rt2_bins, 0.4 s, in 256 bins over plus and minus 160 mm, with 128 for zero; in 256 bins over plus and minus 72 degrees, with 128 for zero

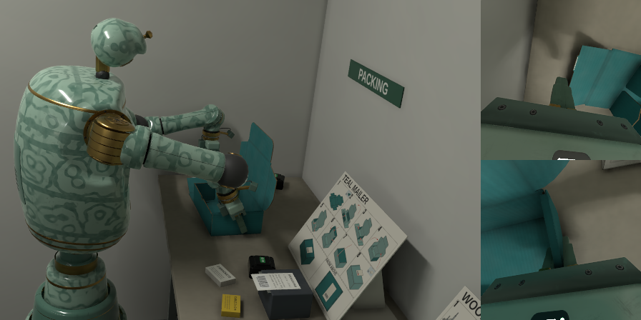R 519 -15 24, 44 -1 -90, -4 -100 -1, 9. L 522 417 63, -1 -2 -100, -5 -100 2, 0. Base. Camera -111 -1577 869, 34 88 -34, 94 -32 10

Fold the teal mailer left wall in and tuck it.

0 128 128 128 128 128 128 240 122 121 96 123 128 130 255 128 128 128
